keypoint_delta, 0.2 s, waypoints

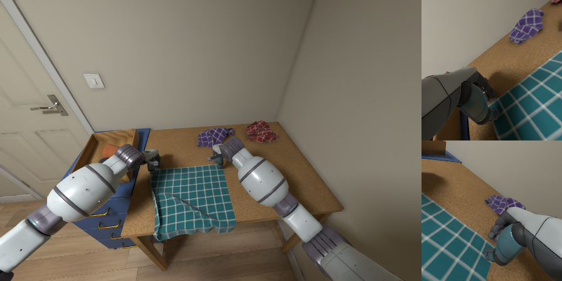R 43 684 588, 0 100 2, -22 -2 97, 28, tips 21 34 153, 30 82 154, 6 82 154. L -301 684 547, -1 100 2, -1 2 -100, 27, tips 21 -34 153, 30 -82 154, 6 -82 154. Base. Head -6 41. Camera 1507, 0 66 75, 100 0 0

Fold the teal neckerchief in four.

R500502501501499495499499504t500500500i500500500m500500500 L500502499500500496500500505t500501500i500500500m500500500 B500500500
